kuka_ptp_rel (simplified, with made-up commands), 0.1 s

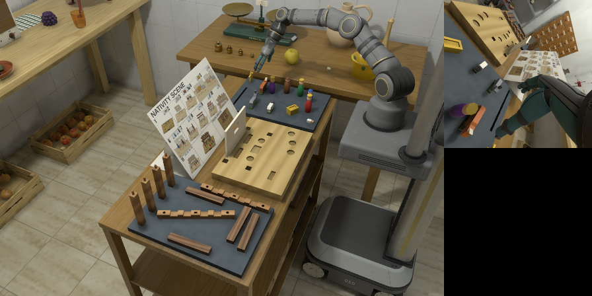R joints 41 59 36 51 10 72 -111, 599 -127 174, 25 -2 -97, 14 99 1, 81, tips 13 -9 104, 18 88 104, 3 89 106. Torso joints 525. Base. Camera 35 1281 1052, 37 -65 -67, -89 -45 -5

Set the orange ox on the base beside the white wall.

PTP_REL {A1 -0.63, A2 3.14, A3 -0.35, A4 -2.62, A5 -0.58, A6 0.45, A7 -2.44}
